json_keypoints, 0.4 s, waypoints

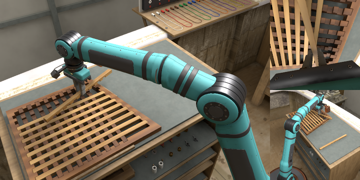R 658 551 94, 0 0 -100, 82 57 0, 17. Camera -143 564 788, 70 -22 -67, -32 -95 -2
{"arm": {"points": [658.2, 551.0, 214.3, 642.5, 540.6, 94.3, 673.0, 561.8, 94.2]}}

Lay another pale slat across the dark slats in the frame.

{"arm": {"points": [665.9, 639.5, 202.8, 655.4, 639.1, 82.9, 674.7, 644.9, 82.9]}}
